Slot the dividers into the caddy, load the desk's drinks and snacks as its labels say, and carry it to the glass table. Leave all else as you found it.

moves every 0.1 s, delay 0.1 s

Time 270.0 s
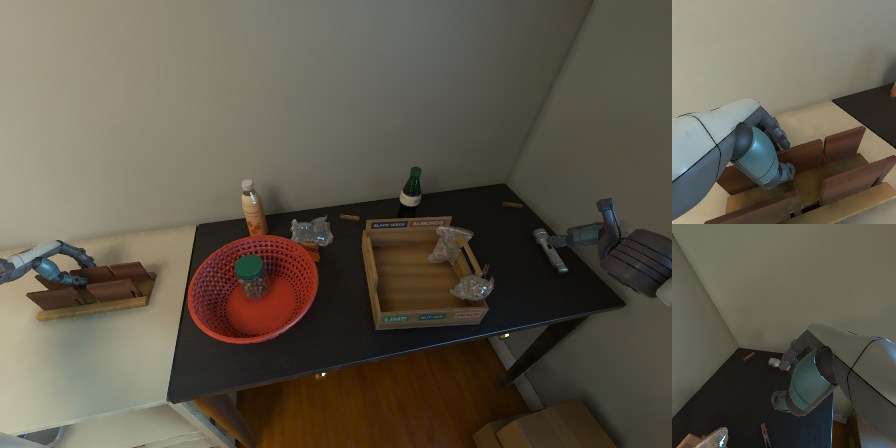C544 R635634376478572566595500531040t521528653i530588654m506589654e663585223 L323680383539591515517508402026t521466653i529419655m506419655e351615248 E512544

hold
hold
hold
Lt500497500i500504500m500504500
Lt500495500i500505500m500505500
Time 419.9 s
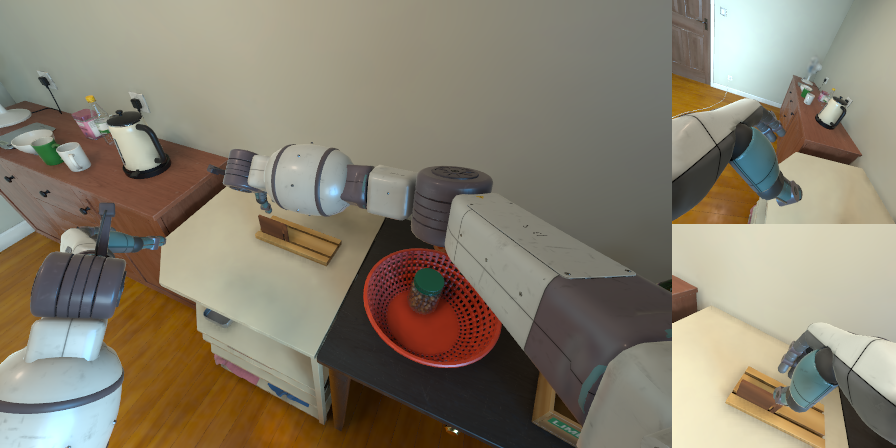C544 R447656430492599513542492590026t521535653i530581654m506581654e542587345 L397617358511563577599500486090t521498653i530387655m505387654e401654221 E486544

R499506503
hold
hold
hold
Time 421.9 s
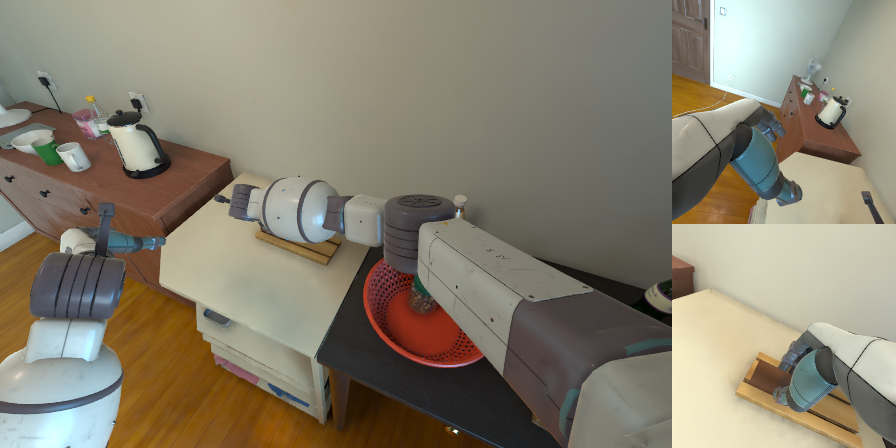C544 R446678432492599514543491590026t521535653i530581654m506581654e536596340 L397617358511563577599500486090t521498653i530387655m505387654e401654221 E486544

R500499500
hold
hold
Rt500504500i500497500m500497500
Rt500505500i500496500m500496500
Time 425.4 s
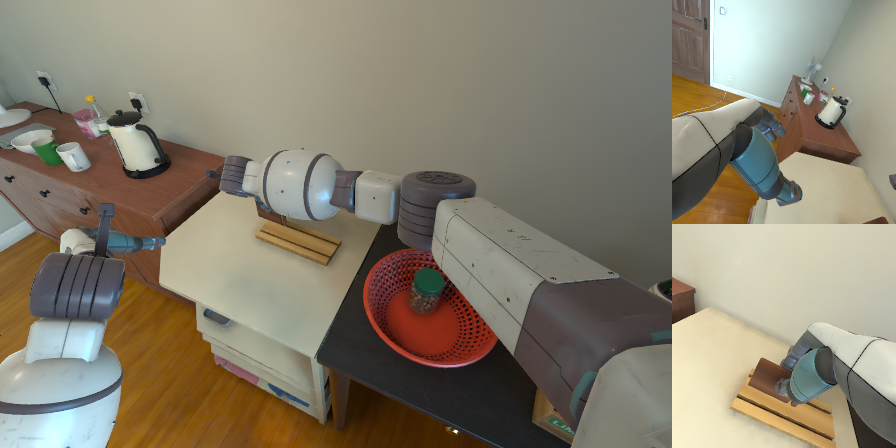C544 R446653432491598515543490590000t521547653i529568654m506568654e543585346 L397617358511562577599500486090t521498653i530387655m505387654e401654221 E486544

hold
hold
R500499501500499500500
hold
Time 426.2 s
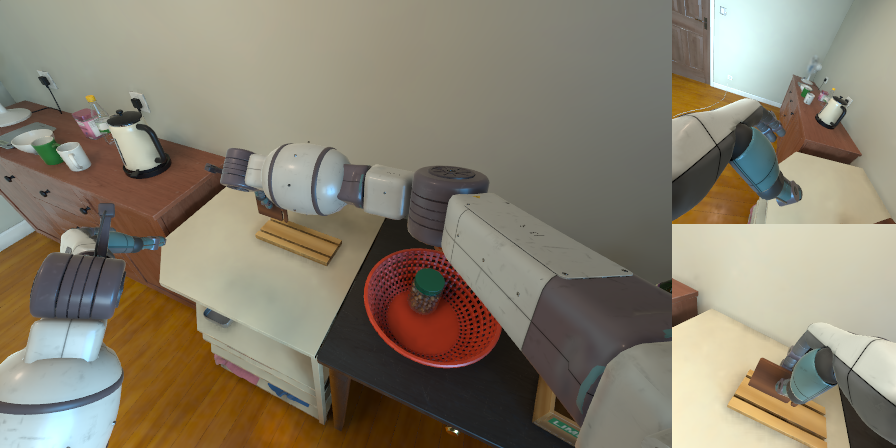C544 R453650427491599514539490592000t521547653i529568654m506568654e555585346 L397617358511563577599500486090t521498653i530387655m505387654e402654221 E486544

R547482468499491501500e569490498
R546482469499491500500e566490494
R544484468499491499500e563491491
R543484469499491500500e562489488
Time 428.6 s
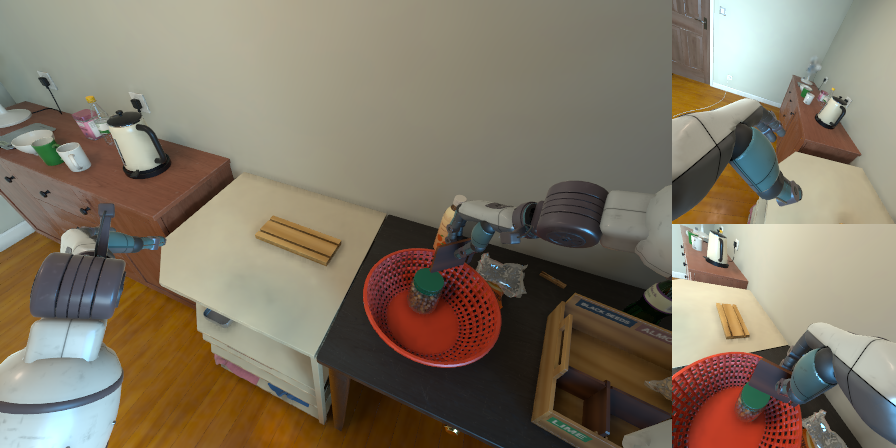C544 R574634366483598505465489593000t521547653i529568654m506568654e671545261 L397617358511563577599500486090t521498653i530387655m505387654e401654221 E486544

R551500479500491501500e508480454
R548500479500491500500
R546499480500492500500
R544498482499492501500
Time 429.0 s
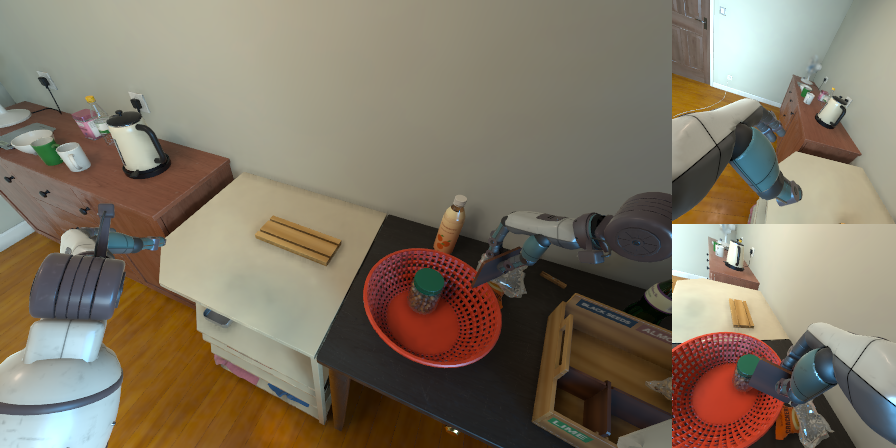C544 R595634357483598504454488588000t521547653i529568654m506568654e673536243 L397617358511562577599500486090t521498653i530387655m505387654e401654221 E486544

R543500482499492501500
R543501481499492501500
R545500478500492501500
R546499474500491501500
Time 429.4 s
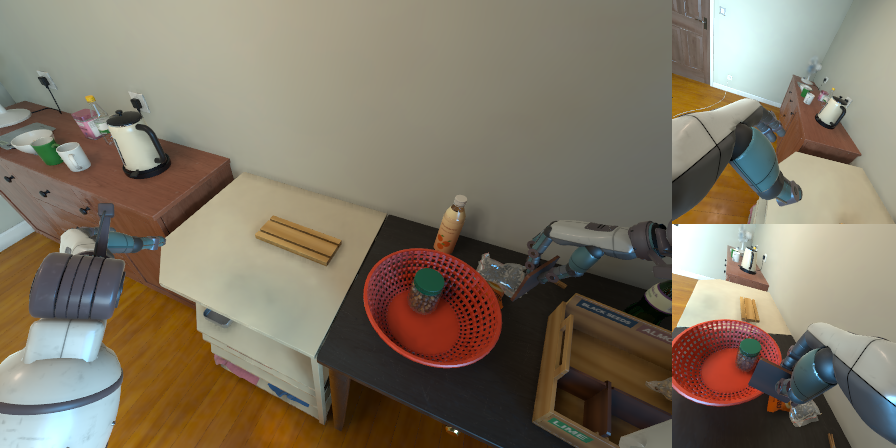C544 R614634349482598502445489583000t521547653i529568654m506568654e674533230 L397617357511563577599500486090t521498653i530387655m505387654e401654220 E486544

R545499470500490501500t502522492
R542500466500490501500
R539500462500491500500
R535500459500491500500
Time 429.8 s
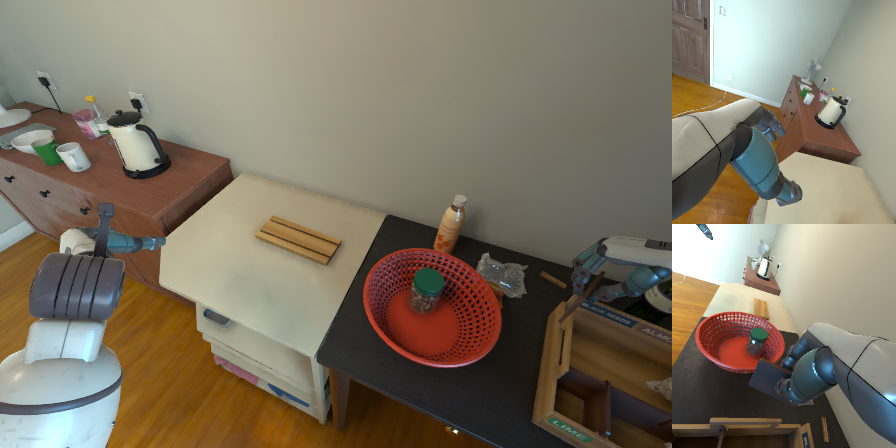C544 R632634335482598500435488575000t521547653i529568654m506568654e673537214 L397617358511563577599500486090t521498653i530387655m505387654e401654221 E486544

R532500456500491500500e493507462
R529500453500491500500
R527500451499491500500
R525500451499491500500
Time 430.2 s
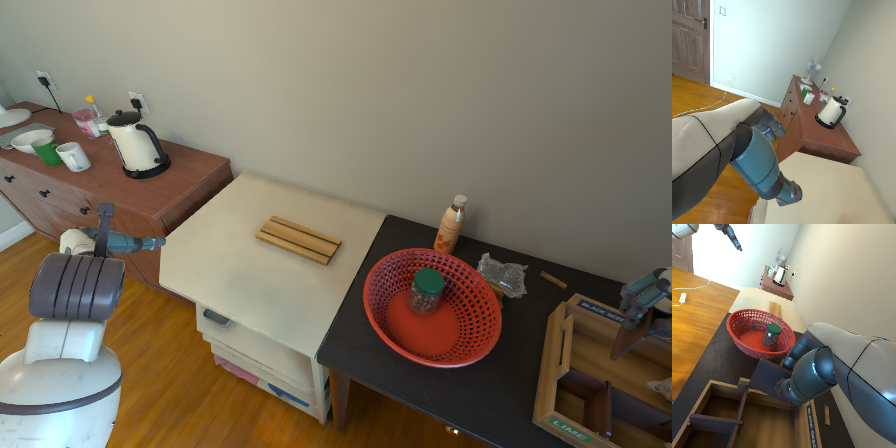C544 R645634316482598499427488567000t521547653i529568654m506568654e669539198 L397617358511563577599500486090t521498653i530387655m505387654e401654221 E486544

R524500451499492500500
R524500451499492500500
R525500451499492500500
R523505454499492500500
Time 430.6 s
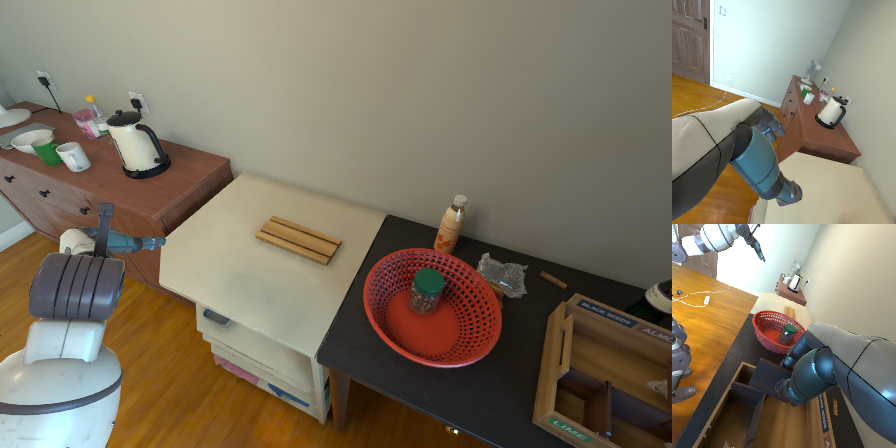C544 R655634296482598497420487558000t521547653i529568654m506568654e664540185 L397617358511563577599500486090t521498653i530387655m505387654e401654221 E486544

R519514462499493500500
R513524474499495499500
R507531489
R503528498
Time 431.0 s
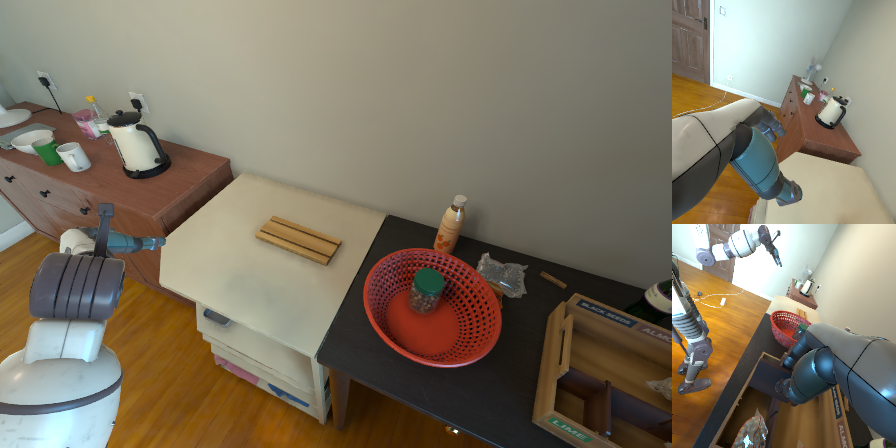C544 R661643285483598496416488553000t521547653i529568654m506568654e663543181 L397617358511563577599500486090t521498653i530387655m505387654e401654221 E486544

R500516500
hold
hold
R500499500500500500500
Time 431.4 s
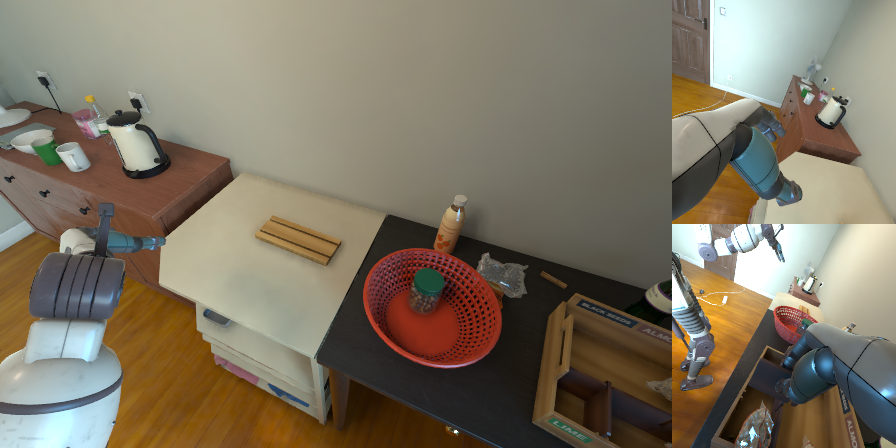C544 R661647284483598495416488552000t521547653i529568654m506568654e663544182 L397617358511563577599500486090t521498653i530387655m505387654e401654221 E486544

hold
hold
hold
hold
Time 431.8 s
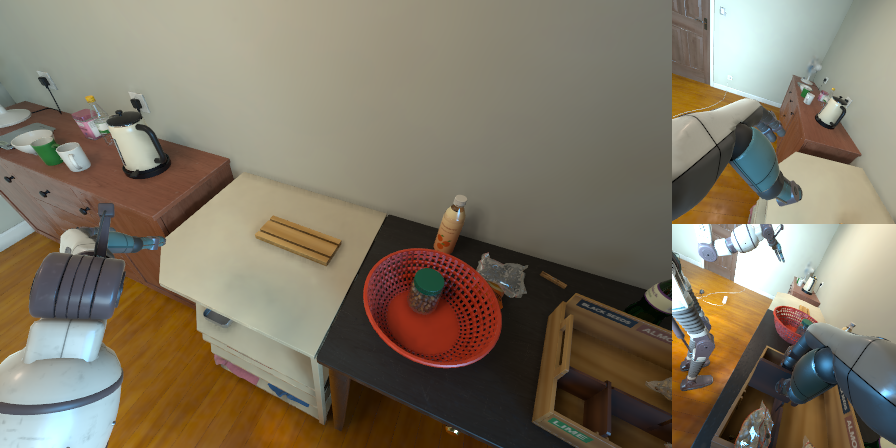C544 R661647284483598495416488552000t521547653i529568654m506568654e663544182 L397617357511563577599500486090t521498653i530387655m505387654e401654221 E486544

R500499499
hold
hold
hold
hold
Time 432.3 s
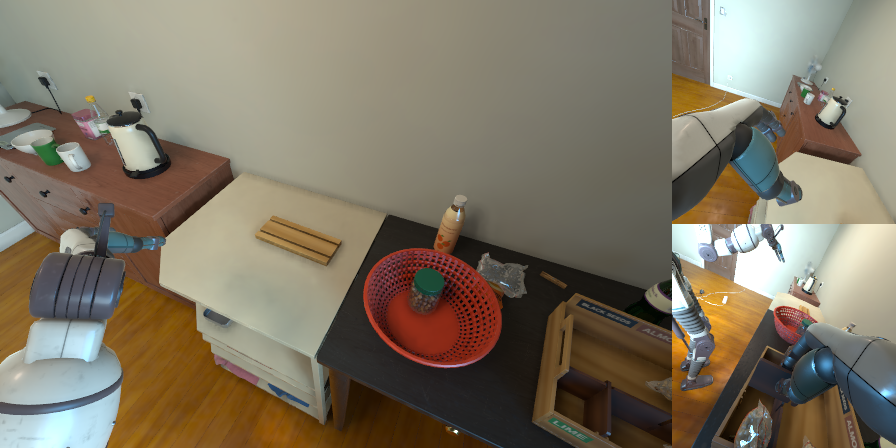C544 R661647284483598495416488552000t521547653i529568654m506568654e663544182 L397617358511563577599500486090t521498653i530387655m505387654e401654221 E486544

hold
hold
hold
hold
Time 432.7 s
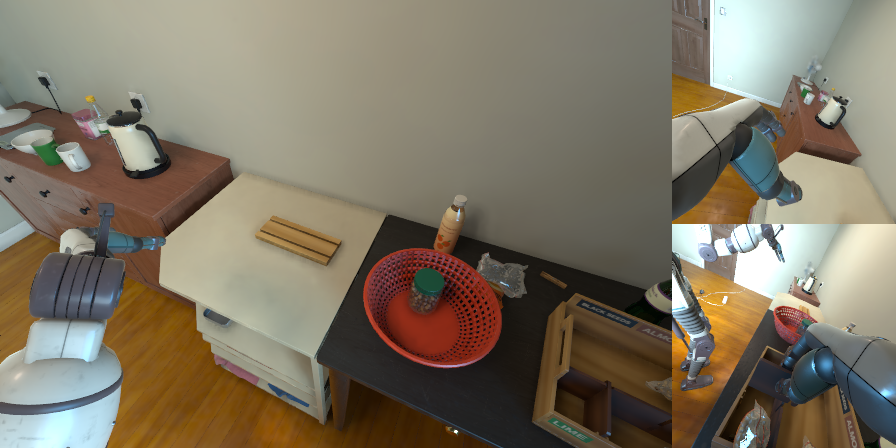C544 R661647284483598495416488552000t521547653i529568654m506568654e663544182 L397617358511563577599500486090t521498653i530387655m505387654e401654221 E486544

hold
hold
hold
hold
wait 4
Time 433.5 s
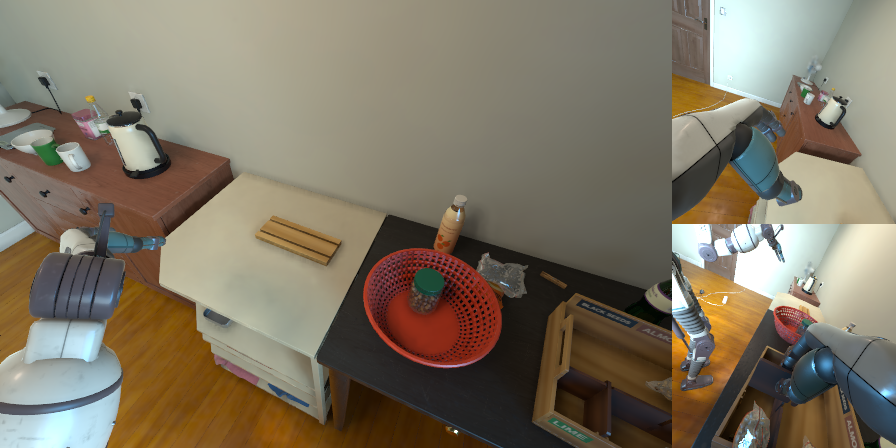C544 R661647284483598495416488552000t521547653i529568654m506568654e663544182 L397617358511563577599500486090t521498653i530387655m505387654e401654221 E486544

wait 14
R499504500
R497508500501501499500
R496511500
R496511500501501498500
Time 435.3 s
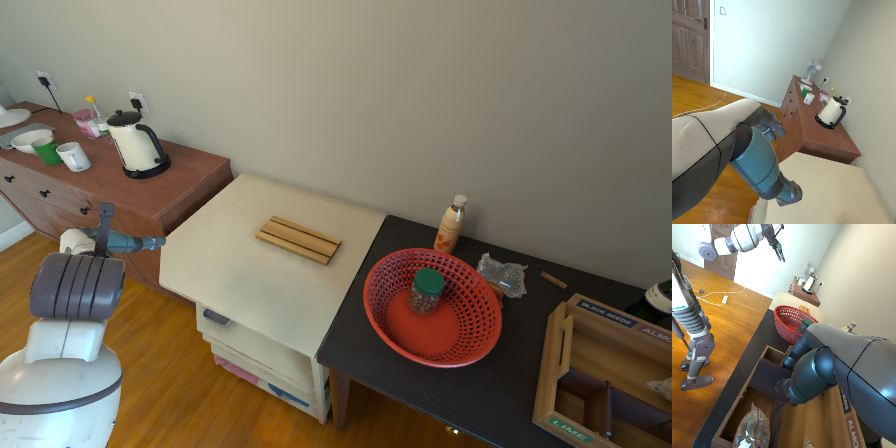C544 R661649284484599496416488553000t521547653i529568654m506568654e663545182 L397617357511563577599500486090t521498653i530387655m505387654e401654221 E486544

R497510500
R497510500501500499500
R498506500501500499500
hold
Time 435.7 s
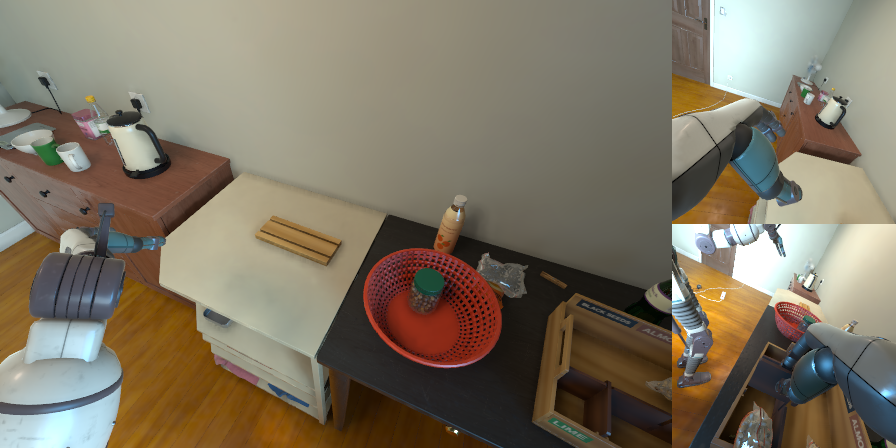C544 R659653284485599497416489553000t521547653i529568654m506568654e663546182 L397617357511563577599500486090t521498653i530387655m505387654e401654221 E486544

hold
Ri500485494m500493497
R500500500
hold
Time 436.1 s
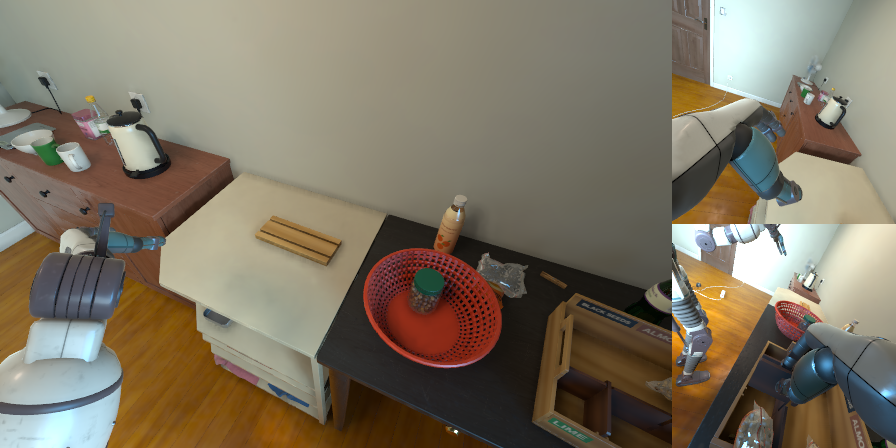C544 R659653284486599497416490553000t521547653i530568654m506568654e663546182 L397617358511563577599500486090t521498653i530387655m505387654e401654221 E486544

hold
hold
hold
hold
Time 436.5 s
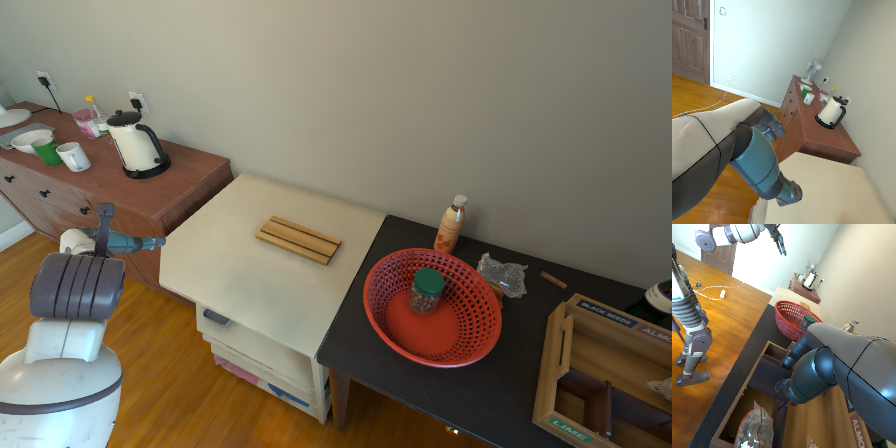C544 R659653284486599497416490553000t521547653i530568654m506568654e663546182 L397617358511563577599500486090t521498653i530387655m505387654e401654221 E486544

R500504501
R500508501
R501511501
R501512500
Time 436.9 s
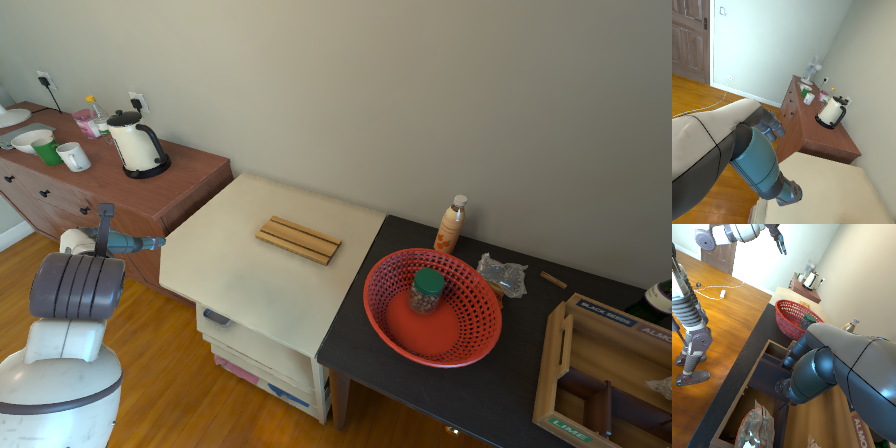C544 R659656285486599497416490553000t521547653i530568654m506568654e663548183 L397617358511563577599500486090t521498653i530387655m505387654e401654221 E486544

R500513500
R499513500
R499513500
R500512500
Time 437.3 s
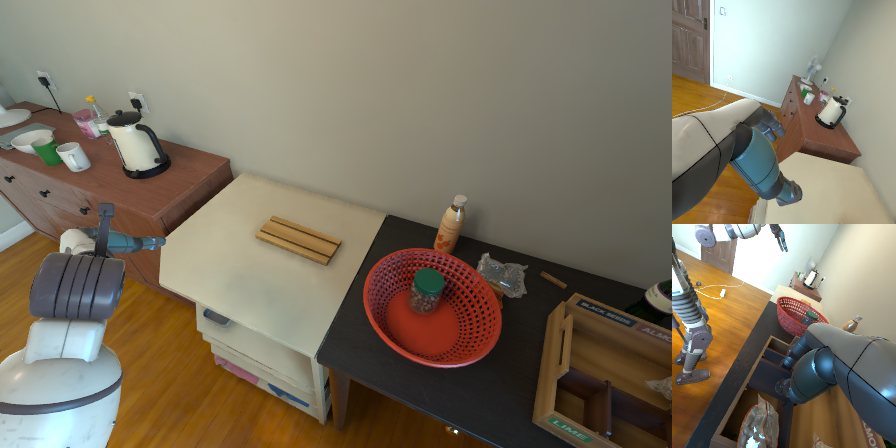C544 R659661285486599497416490553000t521547653i530568654m506568654e664550185 L397617358511563577599500486090t521498653i530387655m505387654e401654221 E486544

R500511500
R500509500
R500508500e502502504
R500508500e502502504
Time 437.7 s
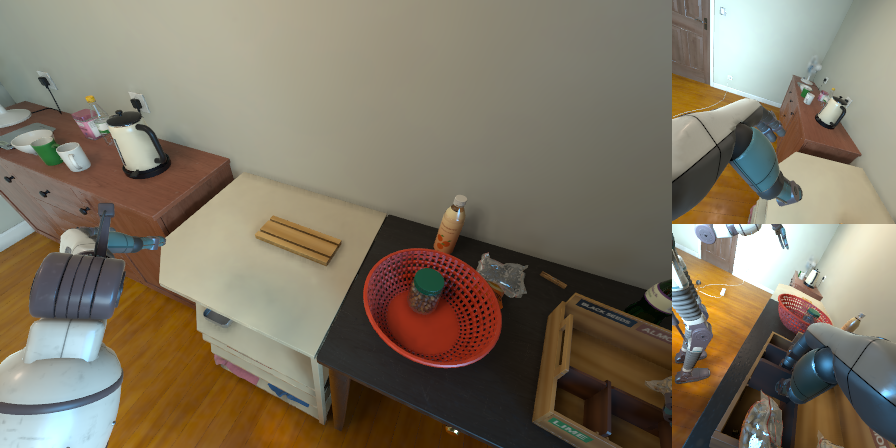C544 R659665285486599497416490553000t521547653i530568654m506568654e665552186 L397617358511563577599500486090t521498653i530387655m505387654e401654221 E486544

R500507500e501502503
R500507500e500503501
Re500503501
hold
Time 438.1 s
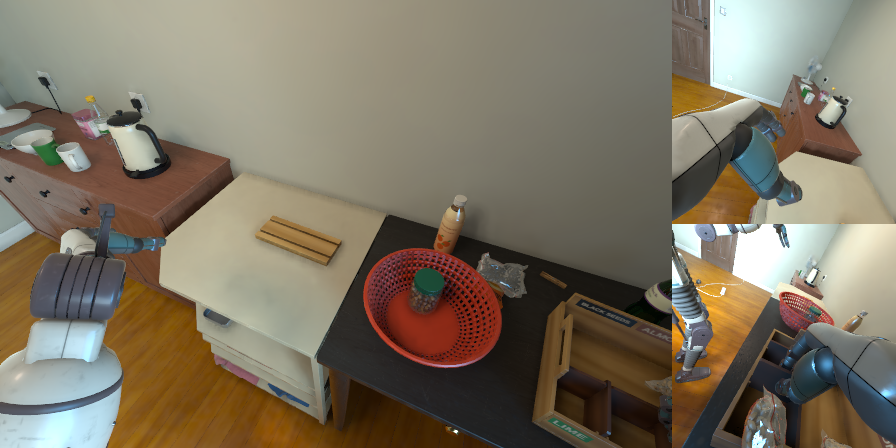C544 R659668285486599497416490553000t521547653i530568654m506568654e665553187 L397617358511563577599500486090t521498653i530387655m505387654e401654221 E486544

hold
hold
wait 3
R499506500
R499511500
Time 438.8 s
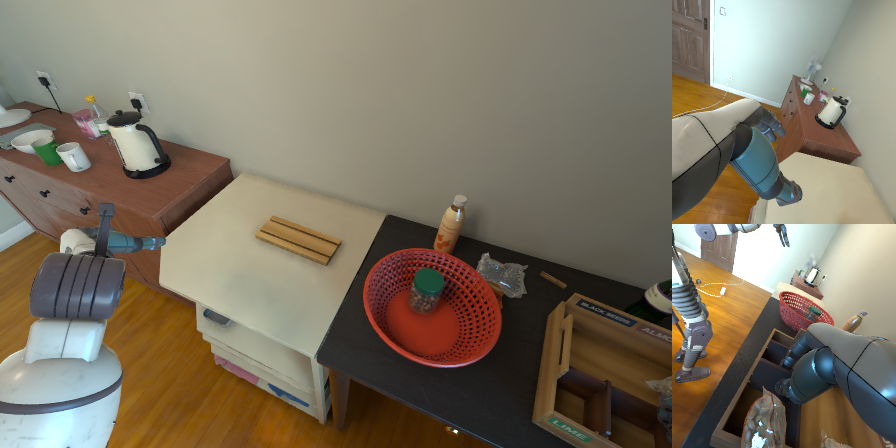C544 R660668285486599497416490553000t521547653i530568654m506568654e665554187 L397617358511563577599500486090t521498653i530387655m505387654e401654221 E486544

R500514500
R500514500
R500513500t503523491m501492496
R499511500
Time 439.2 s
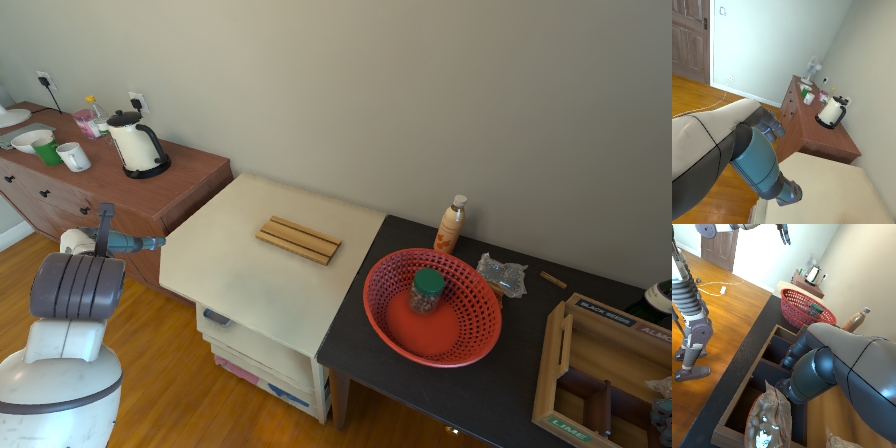C544 R660674285486599497416490553000t521547653i530568654m506568654e665557189 L397617358511563577599500486090t521498653i530387655m505387654e401654221 E486544

R499509500
R499508500
R500506500
hold
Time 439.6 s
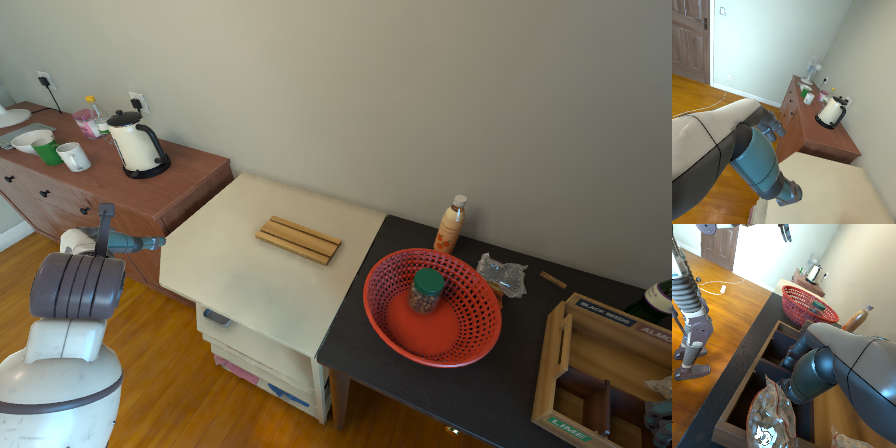C544 R659677285486599497416490553000t522547653i530568654m506568654e666558190 L397617358511563577599500486090t521498653i530387655m505387654e401654221 E486544

hold
hold
hold
hold
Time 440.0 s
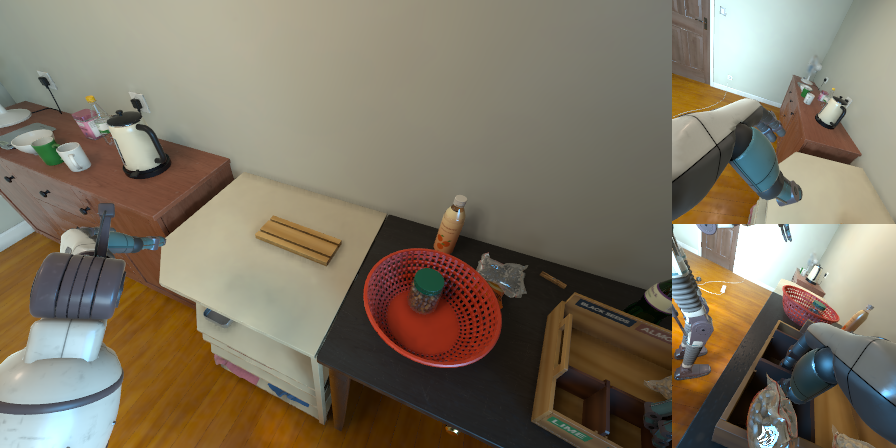C544 R660677285486599497416490553000t522547653i530568654m506568654e666558190 L397617358511563577599500486090t521498653i530387655m505387654e401654221 E486544

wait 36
R500502500
hold
R500502500500501501500
hold
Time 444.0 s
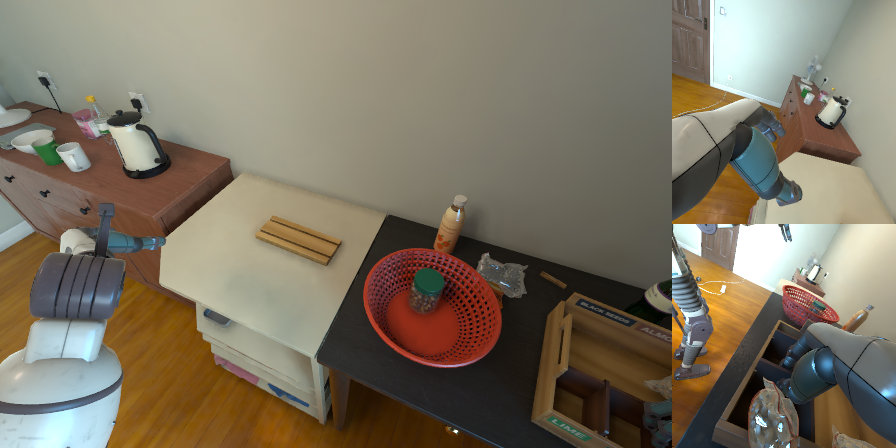C544 R660677285486599497416490553000t522547653i530568654m506568654e666559190 L397617358511563577599500486090t521498653i530387655m505387654e401654221 E486544

hold
hold
hold
hold
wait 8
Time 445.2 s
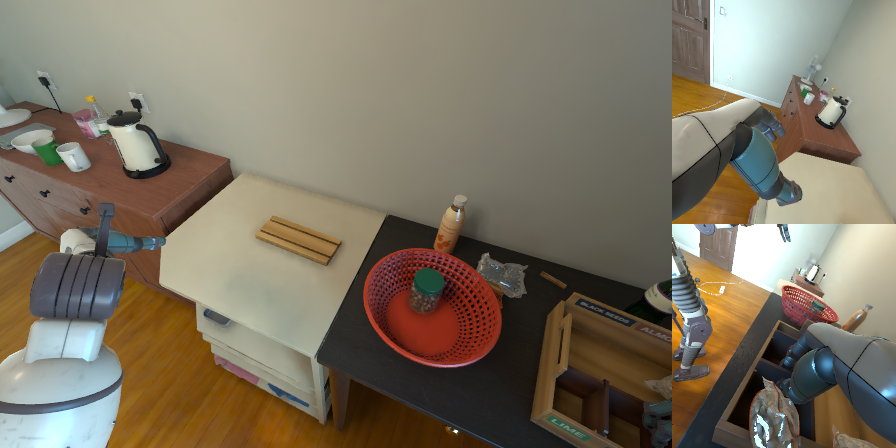C544 R659677285486599497416489554000t522547653i530568654m506568654e666559190 L397617358511563577599500486090t521498653i530387655m505387654e401654221 E486544

hold
hold
hold
hold
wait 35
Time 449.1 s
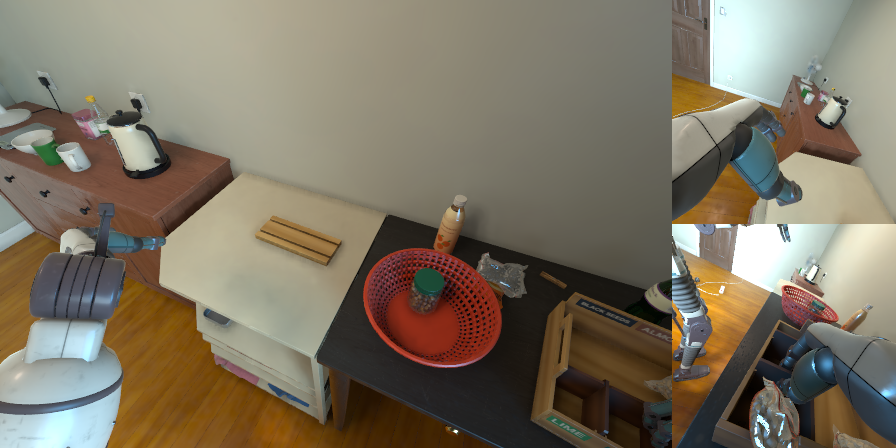C544 R659677285486599497416489554000t522547653i530568654m506568654e666559190 L397617358511563577599500486090t521498653i530387655m505387654e401654221 E486544

hold
hold
hold
hold
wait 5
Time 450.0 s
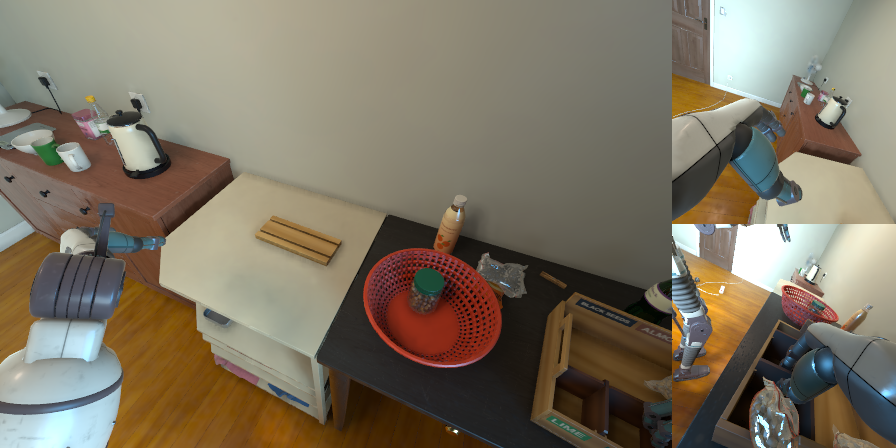C544 R659677285486599497416489554000t522547653i530568654m506568654e666559190 L397617358511563577599500486090t521498653i530387655m505387654e401654221 E486544

hold
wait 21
Rm500492497
Rt502515494i499491496m500497498
Rt500501499i500503499m500505500
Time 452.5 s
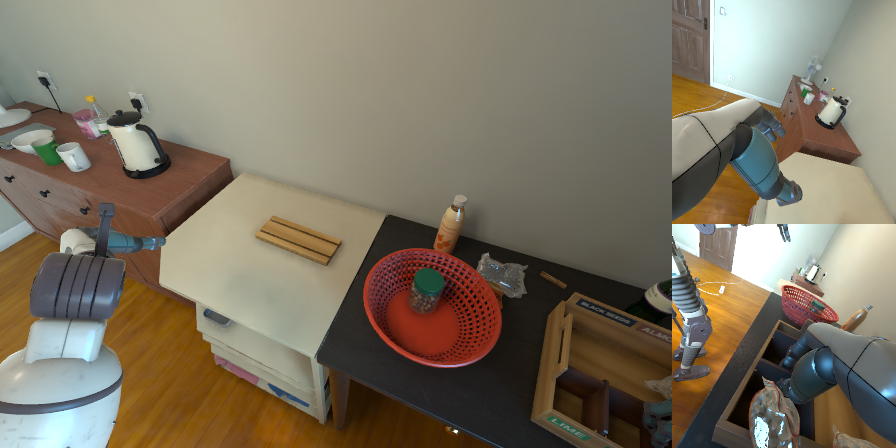C544 R659678285486599497416489554001t522547653i530568654m506568654e666559190 L397617358511563577599500486090t521498653i530387655m505387654e401654221 E486544

Rt500491500i500510500m500510500
Rt500489501i500511501m500510501
Rt500488501i500509501
Rt500490501i500503500m500502500
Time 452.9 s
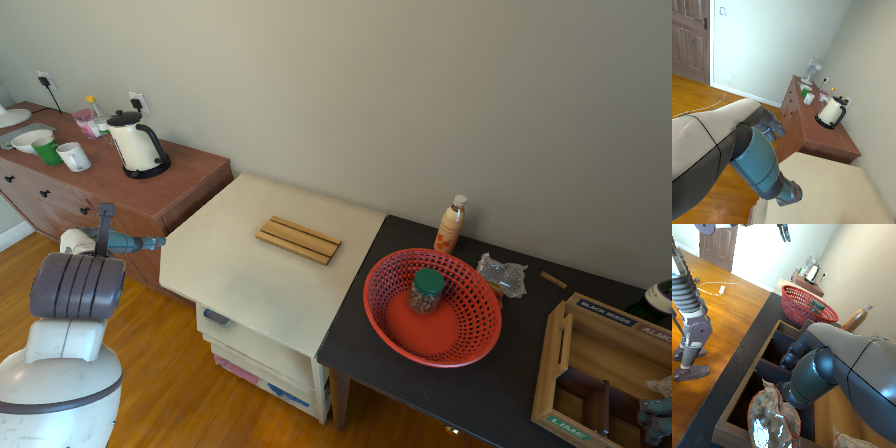C544 R659678285486599497416489554019t522540653i530579655m506579655e666559190 L397617358511563577599500486090t521498653i530387655m505387654e401654221 E486544

Rt500492501
Rt499493501
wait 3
R502500499
R502491499
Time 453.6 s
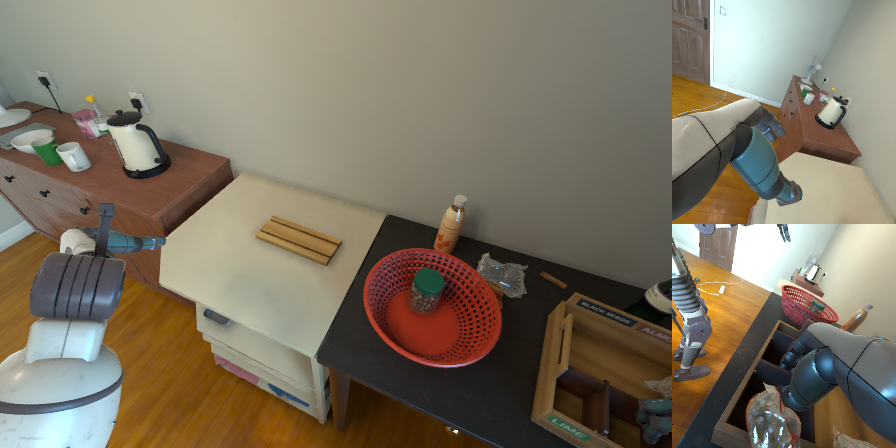C544 R659677285486599497416490554023t521536653i530579654m506579654e666559190 L397617358511563577599500486090t521498653i530387655m505387654e401654221 E486544

R502481499
R501470499t500497500
R500461500
R498453503t500502500
